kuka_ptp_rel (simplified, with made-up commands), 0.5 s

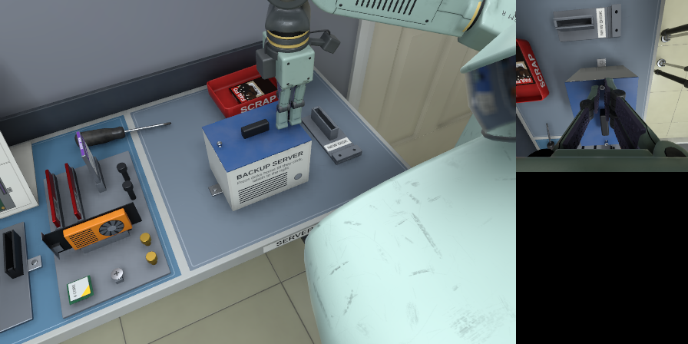R joints 69 115 -62 119 126 -100 -27, 575 -2 132, 0 0 -100, -100 8 0, 7. Torso joints 561. Camera 104 249 611, 60 -24 -77, -42 -91 -4

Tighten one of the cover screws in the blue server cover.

PTP_REL {A1 -0.21, A2 0.22, A3 -0.88, A4 -1.05, A5 -0.32, A6 -0.17, A7 63.40}
GRIP(0.0)
SET_torso({t1 -0.8})
